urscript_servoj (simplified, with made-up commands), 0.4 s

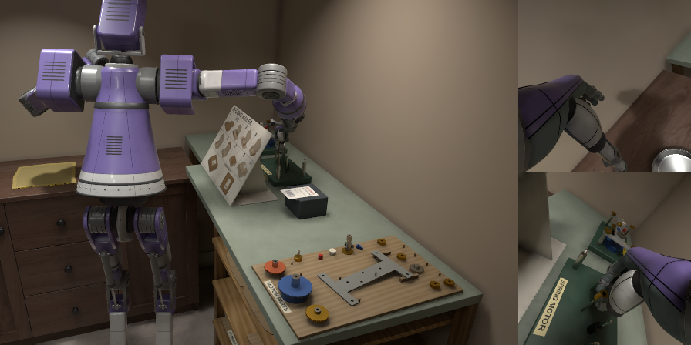R joints 76 115 -98 98 142 -26 -63, 263 -565 117, 6 1 -100, 99 14 6, 7, tips 15 35 124, 24 58 126, 6 57 125, -10 43 56. L joints 69 43 -41 117 44 -98 48, 496 175 245, 0 0 -100, -100 0 0, 96, tips 15 12 123, 21 -106 124, 4 -106 125, -13 -107 122. Torso joints 514. Base. Camera -1408 -377 725, 92 -6 -39, -4 -100 4
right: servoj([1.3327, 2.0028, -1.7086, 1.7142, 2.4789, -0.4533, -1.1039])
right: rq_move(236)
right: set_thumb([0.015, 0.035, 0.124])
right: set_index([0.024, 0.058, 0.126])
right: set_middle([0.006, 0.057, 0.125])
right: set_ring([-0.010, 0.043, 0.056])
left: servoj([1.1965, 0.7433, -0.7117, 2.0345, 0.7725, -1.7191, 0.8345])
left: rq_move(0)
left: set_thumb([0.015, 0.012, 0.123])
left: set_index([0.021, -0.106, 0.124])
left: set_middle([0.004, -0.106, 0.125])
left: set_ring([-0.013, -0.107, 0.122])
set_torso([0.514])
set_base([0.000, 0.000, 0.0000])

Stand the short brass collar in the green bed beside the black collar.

right: servoj([1.3580, 1.9839, -1.7535, 1.7006, 2.4926, -0.4345, -1.1288])
right: rq_move(255)
right: set_thumb([0.017, 0.043, 0.122])
right: set_index([0.022, 0.052, 0.123])
right: set_middle([0.006, 0.055, 0.125])
right: set_ring([-0.010, 0.042, 0.056])
set_base([0.000, 0.000, -0.0002])
